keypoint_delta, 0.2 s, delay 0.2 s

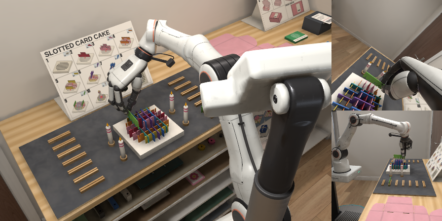R -174 770 903, -9 99 -5, -84 -10 -53, 0, tips 22 58 176, 34 76 177, 10 75 178, -14 60 80, -31 59 72. Base. Camera 914, -3 66 75, 100 4 0

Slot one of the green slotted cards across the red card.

R492526494499500498500500496t503528488i497487495m498485492r500500500l501500500 B500500500
